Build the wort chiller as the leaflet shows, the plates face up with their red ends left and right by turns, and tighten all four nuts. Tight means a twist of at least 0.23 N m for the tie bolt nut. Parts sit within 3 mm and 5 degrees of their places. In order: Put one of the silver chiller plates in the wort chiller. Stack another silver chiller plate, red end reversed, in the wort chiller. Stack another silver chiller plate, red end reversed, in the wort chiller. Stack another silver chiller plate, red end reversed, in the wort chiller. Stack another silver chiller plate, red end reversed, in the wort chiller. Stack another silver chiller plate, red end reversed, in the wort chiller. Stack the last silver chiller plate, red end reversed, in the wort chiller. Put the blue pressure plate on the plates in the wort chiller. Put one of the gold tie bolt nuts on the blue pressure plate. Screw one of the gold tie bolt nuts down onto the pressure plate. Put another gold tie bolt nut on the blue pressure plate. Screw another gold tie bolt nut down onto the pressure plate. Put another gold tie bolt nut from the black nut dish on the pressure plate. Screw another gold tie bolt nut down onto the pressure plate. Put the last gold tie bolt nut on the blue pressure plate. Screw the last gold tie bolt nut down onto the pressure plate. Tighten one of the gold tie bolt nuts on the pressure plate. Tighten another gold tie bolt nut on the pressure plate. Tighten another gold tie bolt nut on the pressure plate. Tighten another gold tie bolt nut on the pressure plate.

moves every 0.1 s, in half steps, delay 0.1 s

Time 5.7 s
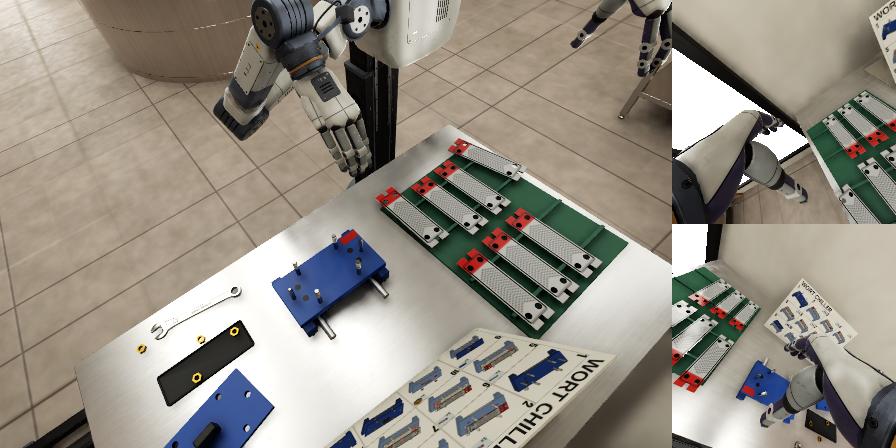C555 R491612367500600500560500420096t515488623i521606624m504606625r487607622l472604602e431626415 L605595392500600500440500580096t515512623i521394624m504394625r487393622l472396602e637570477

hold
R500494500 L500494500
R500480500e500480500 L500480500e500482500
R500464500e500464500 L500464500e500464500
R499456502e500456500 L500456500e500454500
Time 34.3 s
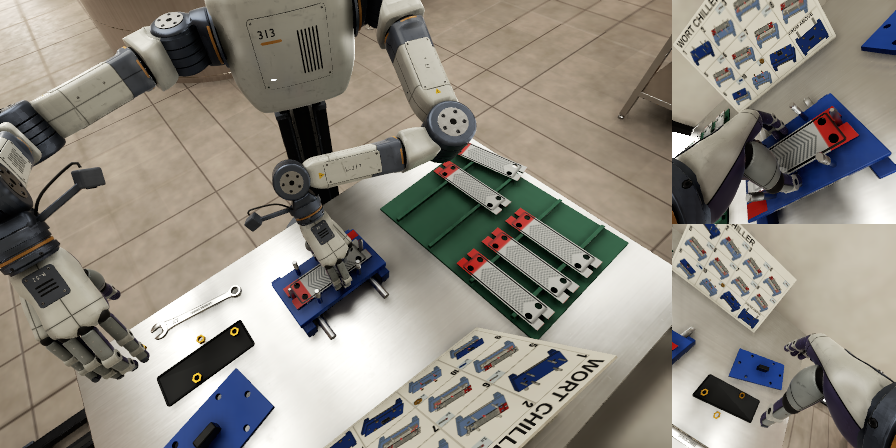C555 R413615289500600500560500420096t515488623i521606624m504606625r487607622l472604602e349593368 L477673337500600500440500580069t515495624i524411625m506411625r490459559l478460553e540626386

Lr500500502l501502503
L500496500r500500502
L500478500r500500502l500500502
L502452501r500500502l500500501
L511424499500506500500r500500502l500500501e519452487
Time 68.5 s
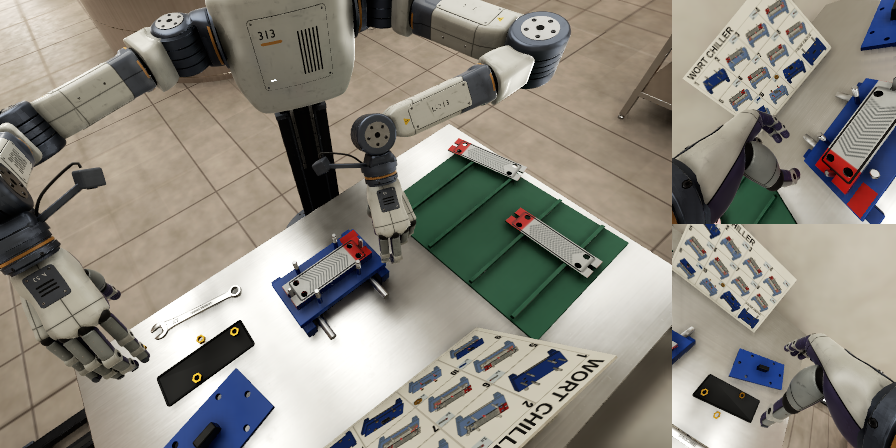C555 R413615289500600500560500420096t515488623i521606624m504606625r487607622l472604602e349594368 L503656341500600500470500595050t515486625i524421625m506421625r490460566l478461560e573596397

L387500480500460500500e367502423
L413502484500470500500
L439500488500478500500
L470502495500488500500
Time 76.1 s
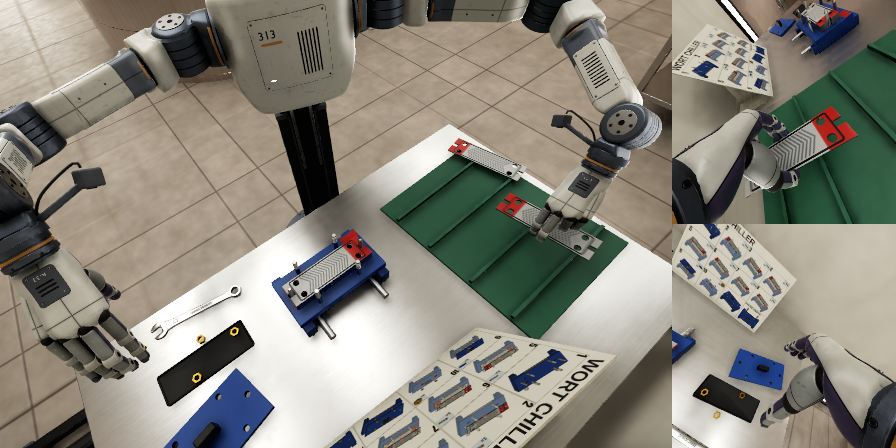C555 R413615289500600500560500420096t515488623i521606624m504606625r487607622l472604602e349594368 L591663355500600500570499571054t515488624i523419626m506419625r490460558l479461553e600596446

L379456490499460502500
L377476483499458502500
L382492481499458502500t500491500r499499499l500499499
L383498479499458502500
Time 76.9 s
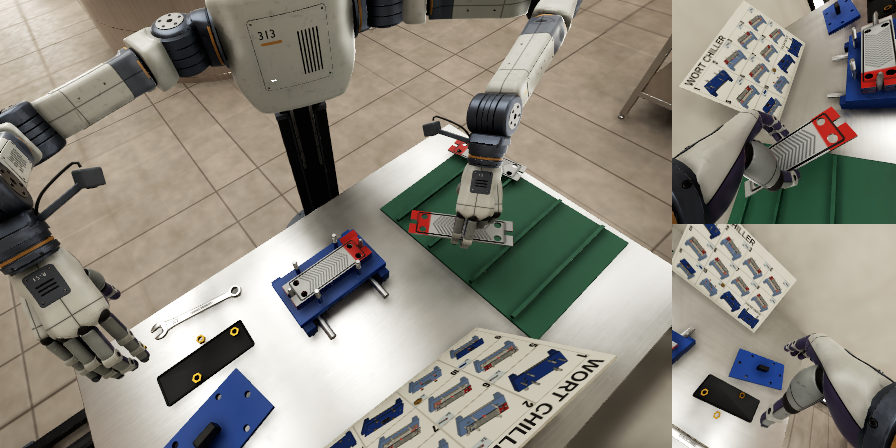C555 R413615289500600500560500420096t515488623i521606624m504606625r487607622l472604602e349594368 L543656349500600500521500598054t515488625i523419626m506419625r490458556l478458551e598590440

L368500472500450500500
L368500472499450502500
L366502473499452502500
L368500474500452500500e383514361
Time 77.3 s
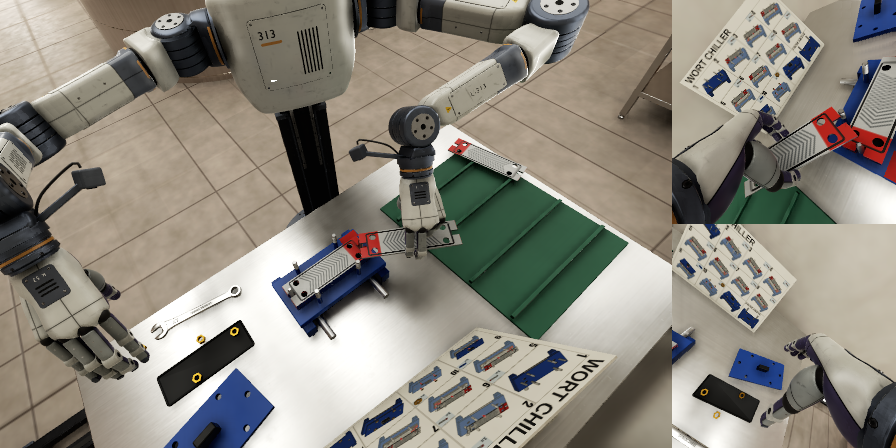C555 R413615289500600500560500420096t515488623i521606624m504606625r487607622l472604602e349593368 L517656344499600500487499599054t515488624i523419626m506418625r490457556l478458551e587593414

L370500474500452500500e367510373
L371500477500452500500e357504389
L378502479500456500500e359502410
Re500498500 L399500482500464500500
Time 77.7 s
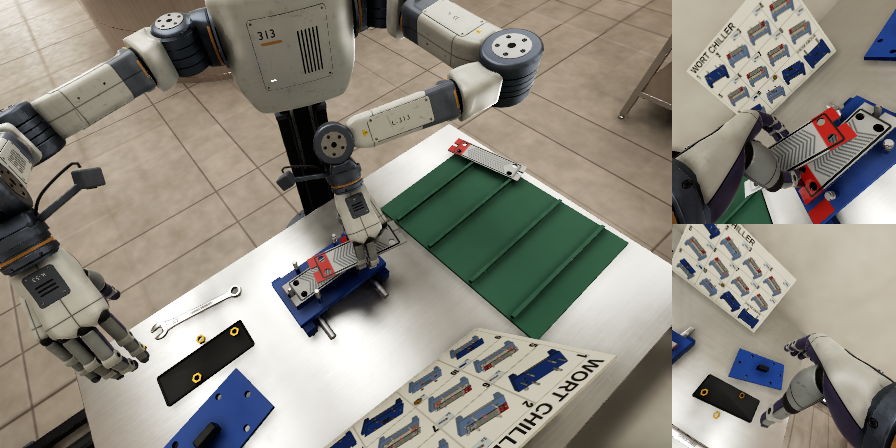C555 R413615289500600500560500420096t515488623i521606624m504606625r487607622l472604602e349593368 L490656339499600500455499589054t515488624i523419626m506418625r490457556l478458551e562595388

L427500487500474500500
L456498492500484500500
L482502498
hold
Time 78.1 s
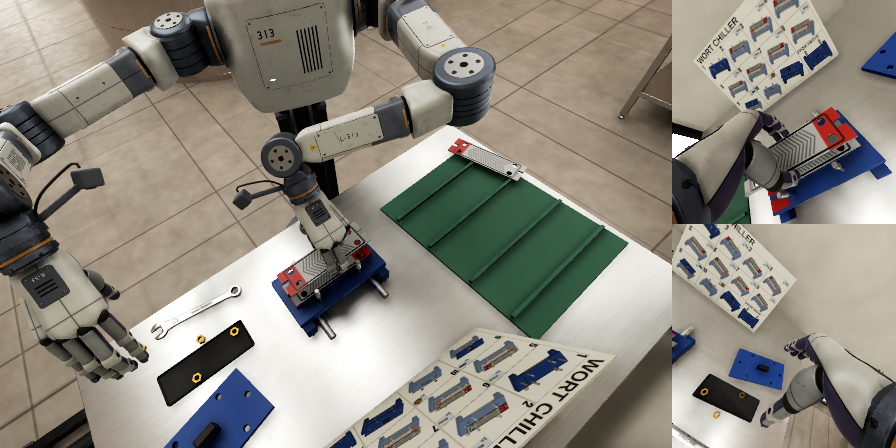C555 R413615289500600500560500420096t515488623i521606624m504606625r487607622l472604602e349593368 L477657337500600500441499580054t515488624i523419626m506419625r490457556l478458551e542596379

hold
hold
L499516502
L501536504500498500500
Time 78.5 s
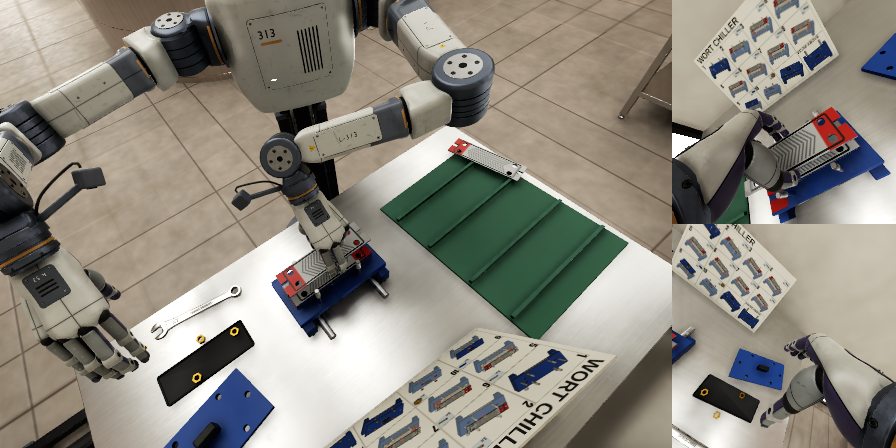C555 R413615289500600500560500420096t515488623i521606624m504606625r487607622l472604602e349593368 L477657336499600500441499580054t515488624i523419626m506418625r490457556l478458551e541596379

L501550503
L502552501
L500544500
L500532500
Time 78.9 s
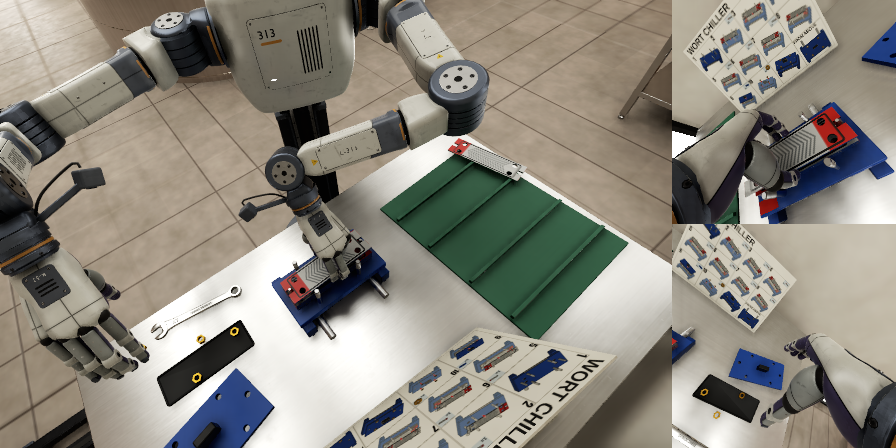C555 R413615289500600500560500420096t515488623i521606624m504606625r487607622l472604602e349593368 L477666337499600501440499580054t515488624i523419626m506418625r490457556l478458551e541602379

L499516502
hold
L500500500
hold
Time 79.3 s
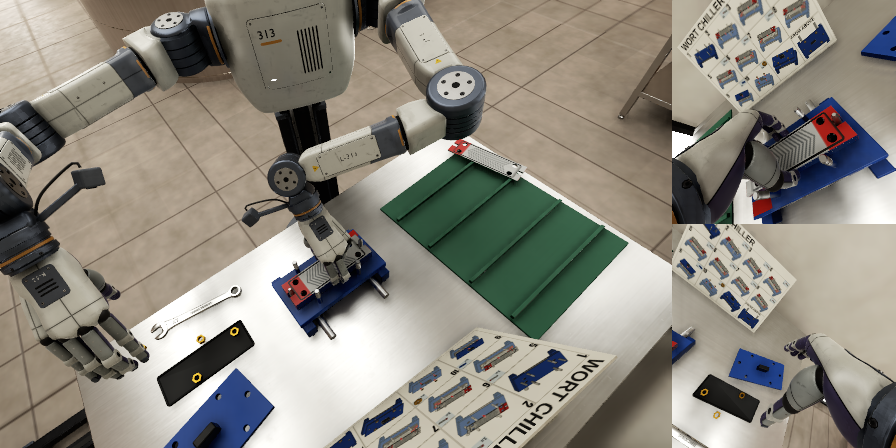C555 R413615289500600500560500420096t515488623i521606624m504606625r487607622l472604602e349593368 L477669337499600500440499580054t515488624i523419626m506418625r490457556l478458551e540604379

hold
Lt500496500i500502500m500502500
Lt500499500i500499500m500500501
Lt500502500i500498500m500498500
Lt500504500i500496500m500496500
Lt500508500i500493500m500492499r500501502l500501501
Lm500494500r500504503l501502505
Lt500504500m500497500r500501505l500501503
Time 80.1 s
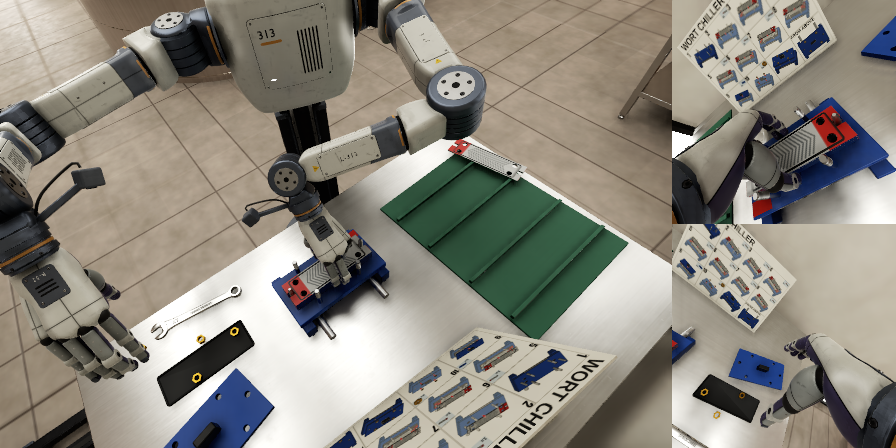C555 R413615289500600500560500420096t515488623i521606624m504606625r487607622l472604602e349593368 L477670337499600500440499580067t515494625i523412626m506412625r490458557l478459552e540604379

Lr500501503l501502503
L500498500r500500506l501502503
hold
L500484500t501499500r500500504l500500502
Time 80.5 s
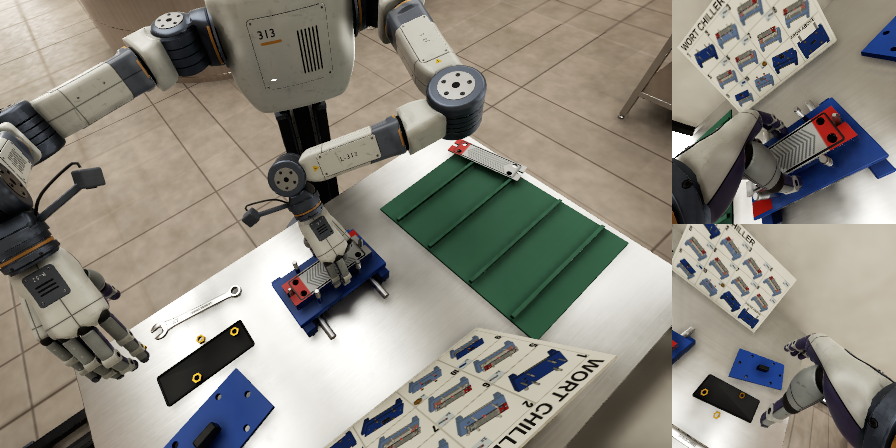C555 R413615289500600500560500420096t515488623i521606624m504606625r487607622l472604602e349593368 L477669337499600500440499580071t514496624i523411626m506410625r490460563l479462557e540604379

L500460500l500500501
L513440511500506500500r500500501l500500501
L540432532500514500500l500500501e560452517
L572444557500526500500
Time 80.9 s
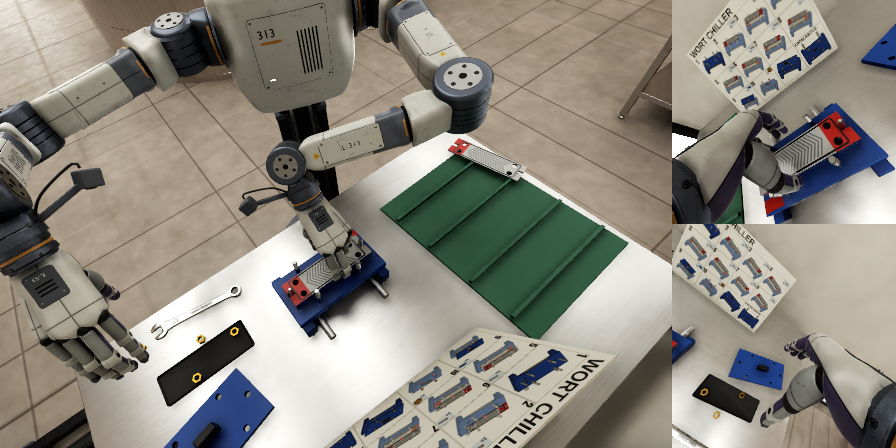C555 R413615289500600500560500420096t515488623i521606624m504606625r487607622l472604602e349593368 L478661338499600500442499582070t515496624i523411626m506410625r490460566l479462559e542601380

L599474578501536498500
L616498590500542500500e646484596
L620510596500544500500e648484620
L618512595502542501500e640486644
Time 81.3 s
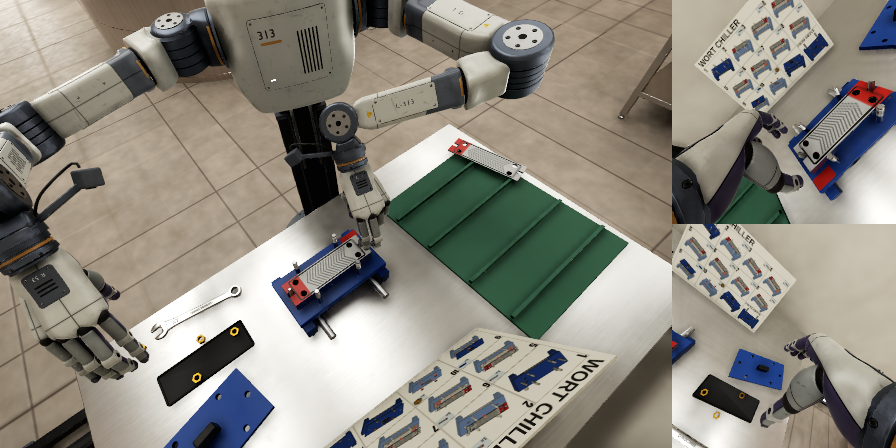C555 R413615289500600500560500420096t515488623i521606624m504606625r487607622l472604602e349593368 L499656354500600499465500594070t515496624i523411626m506410625r490460566l478462559e567594392

L616518596503542499500e633496673
L615518592502542501500e614496701
L615522592502542501500e587498724
L612520589500540500500
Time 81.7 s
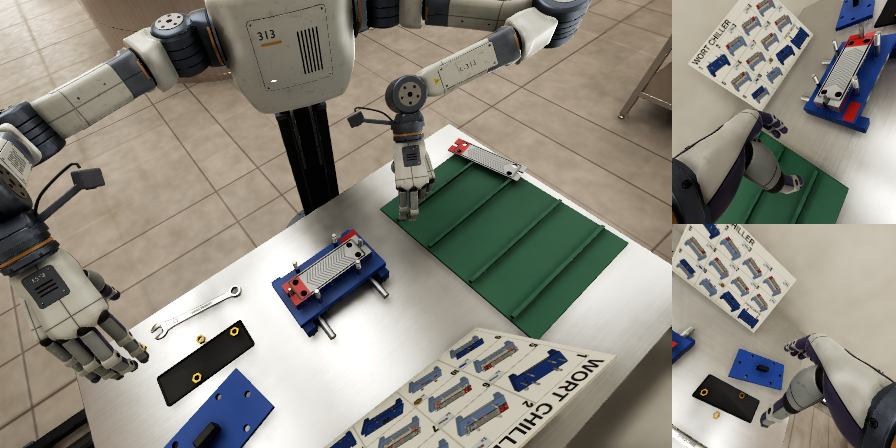C555 R413615289500600500560500420096t515488623i521606624m504606625r487607622l472604602e349593368 L523659373500600500494500600070t515496624i523411626m506410625r490460566l478462559e594592426

L606520587500540500500
L601518583500538500500
L595516575500536500500
Re498500499 L590516571500534500500e459498653
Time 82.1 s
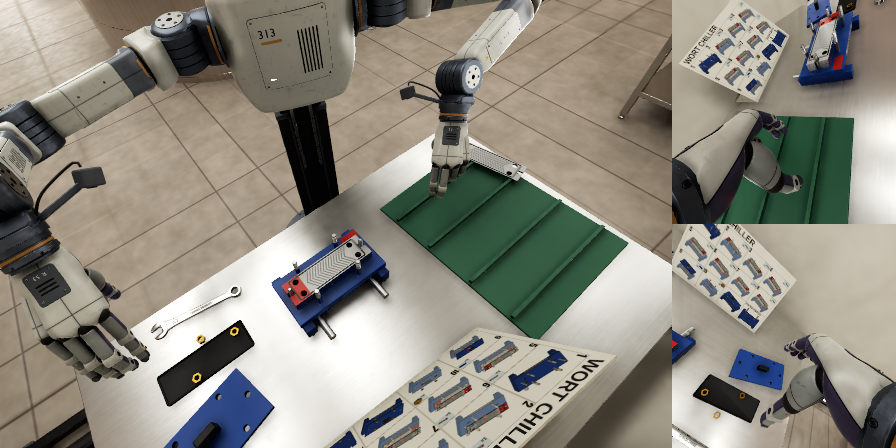C555 R413615289500600500560500420096t515488623i521606624m504606625r487607622l472604602e349593368 L544663390500600500521500598070t515496624i523411626m506410625r490460566l478462559e600593472

Re498500499 L589516569500532500500e458482617
Re498500499 L589518569501532498500e460476592
L588516566501532498500e461484574
L589516569500534500500e464494558
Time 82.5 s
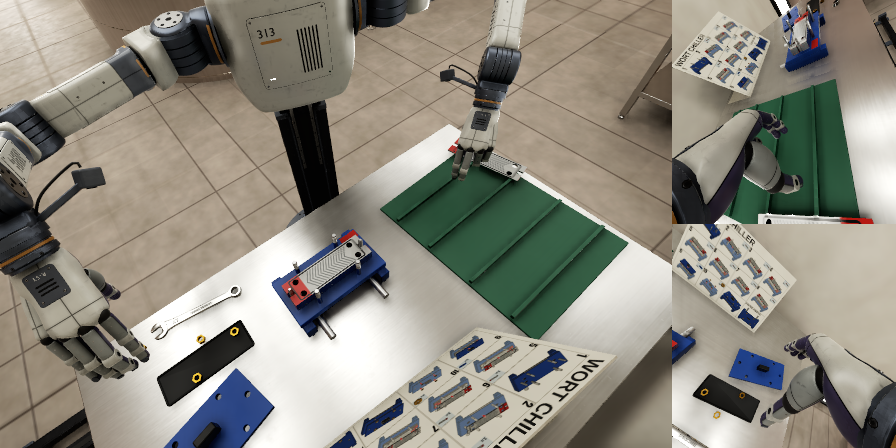C555 R413615289500600500560500420096t515488623i521606624m504606625r487607622l472604602e349593368 L562667404500600500543500590070t515496624i523411626m506410625r490460566l478462559e591591498

L592516574500536500500e469504549
L581514566500532500500
L562510549500524500500
L535508528500516500500
